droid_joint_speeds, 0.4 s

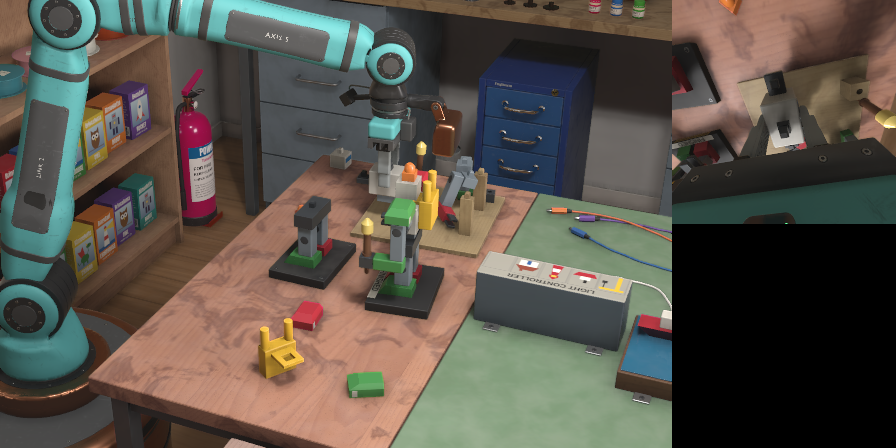R joints 4 9 94 0 77 16, 744 -48 95, 0 0 -100, 34 94 0, 40. Camera 607 -1789 937, 2 88 -48, 100 -3 0

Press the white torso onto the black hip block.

[0.18, -0.16, -0.03, -0.01, 0.19, -1.54, 0.73]
